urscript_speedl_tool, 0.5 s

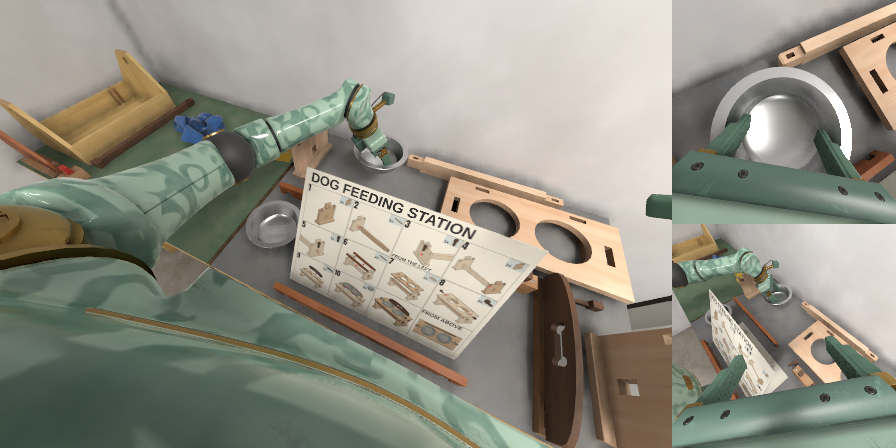R 350 154 153, -33 66 68, 83 -13 53, 110. L 130 453 533, 45 87 21, 41 0 -91, 88. Base. Camera 574, 0 84 54, 100 0 0

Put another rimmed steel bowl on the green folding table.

speedl(in_tool([0.000, 0.000, 0.000, 0.00, 0.00, 0.00]), a=5) # right
rq_move(0) # right
speedl(in_tool([-0.150, -0.016, -0.129, -0.09, 0.00, 0.14]), a=5) # left
rq_move(40) # left
set_base([0.000, 0.000, 0.000])
